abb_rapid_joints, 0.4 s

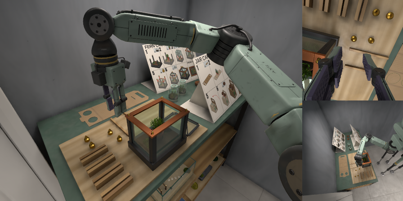R joints 36 109 -78 97 111 -99 -43, 699 136 170, -1 0 -100, 95 30 -1, 36. Torso joints 604. Base. Camera 312 295 444, 66 -53 -53, -63 -77 -1
MoveAbsJ [35.8,109.3,-78.1,96.9,111.1,-99.2,-42.6], vmax, fine, tool0;
g_MoveTo 35.7;
Set_torso [604.0];
Set_base [0.0,0.0,0.0];

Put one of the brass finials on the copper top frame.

MoveAbsJ [36.3,103.9,-83.6,102.0,105.1,-93.1,-40.7], vmax, fine, tool0;
Set_base [0.0,-0.2,0.0];
